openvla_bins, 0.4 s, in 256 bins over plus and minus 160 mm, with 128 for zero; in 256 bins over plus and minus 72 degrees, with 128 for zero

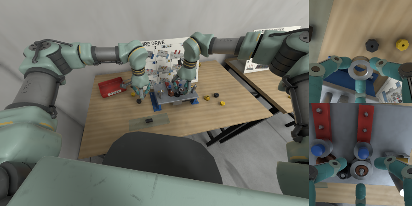R 162 -86 601, 0 60 80, 97 19 -15, 51, tips 0 -33 147, 29 17 147, -29 17 146. L -71 -51 591, 0 59 80, -92 -32 24, 33, tips 0 25 146, 21 -12 146, -21 -12 146. Base. Camera 540, 0 -60 -80

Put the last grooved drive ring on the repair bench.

127 129 130 128 128 128 91 128 128 128 128 128 128 128 128 128 98 175 143 127 129 129 34 128 128 128 128 128 128 128 128 128 128 128 128
